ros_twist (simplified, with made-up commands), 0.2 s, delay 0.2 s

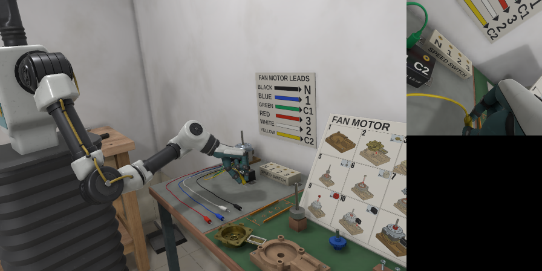R 446 -443 66, 5 -31 -95, 86 -47 20, 1, tips 16 35 124, 16 58 126, 7 45 63, -10 42 57, -22 41 52. Base. Camera -238 -1082 480, 62 74 -26, 74 -66 -12

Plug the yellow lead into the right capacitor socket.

twist: {linear: {x: 0.047, y: 0.027, z: 0.026}, angular: {x: 0.53, y: -0.39, z: -0.21}}
gripper: {position: 0.000}
thumb: {thumb_x: 0.000, thumb_y: 0.000, thumb_z: 0.000}
index: {index_x: 0.000, index_y: 0.000, index_z: 0.000}
middle: {middle_x: 0.000, middle_y: 0.000, middle_z: 0.000}
ring: {ring_x: 0.000, ring_y: 0.000, ring_z: 0.000}
little: {little_x: 0.000, little_y: 0.000, little_z: 0.000}
cmd_vel: {linear: {x: 0.000, y: 0.000}, angular: {z: 0.00}}
